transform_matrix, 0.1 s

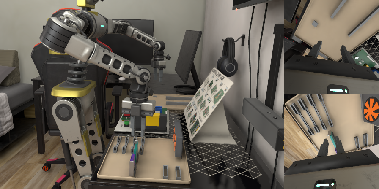R 323 -387 861, 0 1 -100, 99 -17 0, 23. L 381 392 911, 0 0 -100, 47 -88 0, 62. Base. Camera 392 -1267 1228, -6 97 -25, 100 7 2
right matrix: 0.168 0.986 -0.003 0.323 0.986 -0.168 0.005 -0.387 0.005 -0.004 -1.000 0.861; gripper: 0.023
left matrix: 0.884 0.467 0.000 0.381 0.467 -0.884 -0.001 0.392 0.000 0.001 -1.000 0.911; gripper: 0.062
base: 0.000 0.000 0.000

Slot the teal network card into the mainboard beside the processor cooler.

right matrix: 0.021 1.000 -0.004 0.320 1.000 -0.021 0.005 -0.411 0.005 -0.004 -1.000 0.857
left matrix: 0.884 0.467 0.000 0.381 0.467 -0.884 0.000 0.391 0.000 0.000 -1.000 0.911
